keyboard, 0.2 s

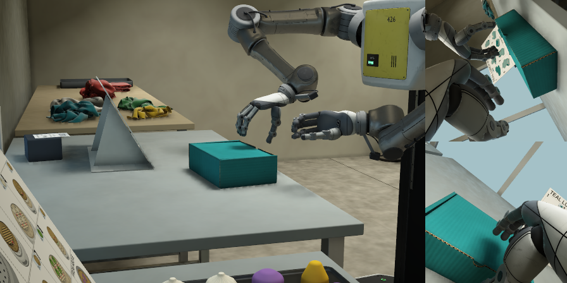R 132 285 1688, -29 95 -11, -90 -31 -32, 75, tips 11 6 134, 25 96 135, 7 97 135, -11 97 132. L 234 252 1491, -89 14 -43, 45 10 -89, 25, tips 15 -30 134, 24 -71 135, 6 -71 135, -12 -72 131. Base. Camera 1182, 0 18 98, 100 0 0

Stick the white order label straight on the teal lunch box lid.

R> a8 r4 w11 k1 q3 l2 x2 thumb 0 2 0 index 0 -1 0 middle 1 -2 0 ring 0 -1 0 L> a7 r1 s3 i3 l3
